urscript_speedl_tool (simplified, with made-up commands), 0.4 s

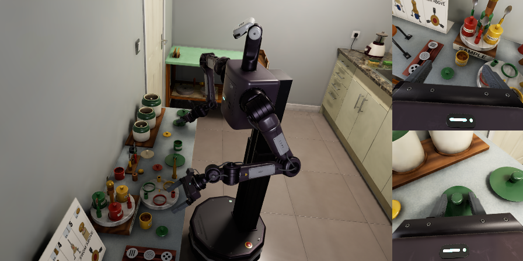R -44 1036 1710, -70 60 38, 47 0 88, 46. L -40 910 843, -79 58 -21, -26 0 97, 110. Base. Camera 1832, 4 55 84, 100 -7 0

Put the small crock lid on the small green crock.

right: speedl(in_tool([0.000, 0.000, 0.000, 0.00, 0.00, 0.00]), a=5)
right: rq_move(221)
left: speedl(in_tool([0.000, 0.000, 0.000, 0.00, 0.00, 0.00]), a=5)
left: rq_move(0)
set_base([0.000, 0.000, 0.000])
